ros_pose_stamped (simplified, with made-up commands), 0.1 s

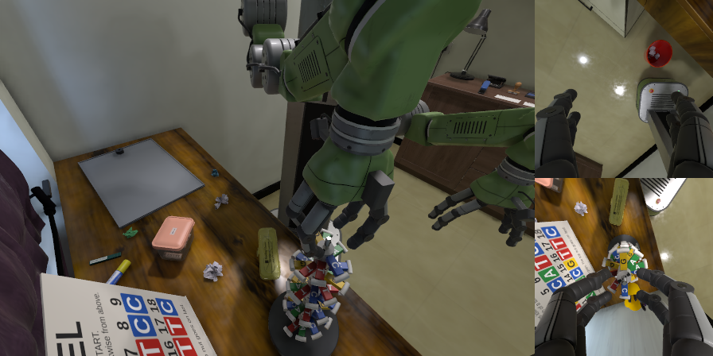R 610 60 311, 0 0 -100, -55 83 0, 35, tips 19 -26 147, 18 26 147, -18 26 147, -18 -26 146. L 358 390 156, 0 0 -100, 0 -100 0, 126, tips 18 74 147, 18 -74 147, -18 -74 147, -18 74 147. Base. Camera 840 27 579, -76 -19 -63, -27 96 3
right_pose: {position: {x: 0.6098, y: 0.0600, z: 0.3108}, orientation: {x: 0.289, y: -0.957, z: 0.000, w: 0.002}}
right_gripper: {position: 0.0354}
right_thumb: {thumb_x: 0.0185, thumb_y: -0.0258, thumb_z: 0.1467}
right_index: {index_x: 0.0184, index_y: 0.0256, index_z: 0.1467}
right_middle: {middle_x: -0.0184, middle_y: 0.0261, middle_z: 0.1466}
right_ring: {ring_x: -0.0184, ring_y: -0.0263, ring_z: 0.1462}
left_pose: {position: {x: 0.3584, y: 0.3902, z: 0.1558}, orientation: {x: 1.000, y: 0.000, z: -0.001, w: 0.001}}
left_gripper: {position: 0.1261}
left_thumb: {thumb_x: 0.0184, thumb_y: 0.0740, thumb_z: 0.1466}
left_index: {index_x: 0.0184, index_y: -0.0741, index_z: 0.1465}
left_middle: {middle_x: -0.0184, middle_y: -0.0741, middle_z: 0.1465}
left_ring: {ring_x: -0.0184, ring_y: 0.0741, ring_z: 0.1465}
base: {forward: 0.0000, left: 0.0000, turn_left: 0.000}

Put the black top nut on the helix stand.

right_pose: {position: {x: 0.6104, y: 0.0556, z: 0.3355}, orientation: {x: 0.286, y: -0.958, z: 0.000, w: 0.003}}
right_gripper: {position: 0.0365}
right_thumb: {thumb_x: 0.0185, thumb_y: -0.0258, thumb_z: 0.1463}
right_index: {index_x: 0.0184, index_y: 0.0266, index_z: 0.1464}
right_middle: {middle_x: -0.0184, middle_y: 0.0271, middle_z: 0.1463}
right_ring: {ring_x: -0.0184, ring_y: -0.0269, ring_z: 0.1461}
left_pose: {position: {x: 0.3585, y: 0.3902, z: 0.1558}, orientation: {x: 1.000, y: 0.000, z: -0.001, w: 0.000}}
base: {forward: -0.0002, left: 0.0000, turn_left: 0.000}
